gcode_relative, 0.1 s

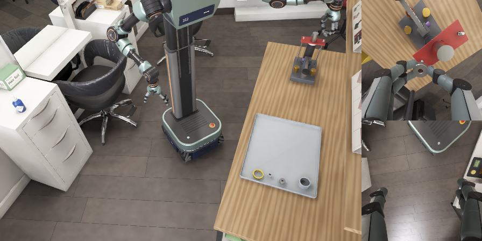R 159 -338 816, 0 0 -100, 64 77 0, 126, tips 0 -75 146, 12 74 147, -12 74 147. L 495 670 1122, 0 0 -100, -100 6 0, 16, tips 0 17 145, 12 -16 146, -12 -17 146. Base. Camera 1374 -766 2129, -58 28 -77, 50 86 -6

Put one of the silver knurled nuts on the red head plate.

T2 G91 G1 X-1.1 Y2.1 Z-7.2 A-0.2 B-0.8 C2.1 S2.0
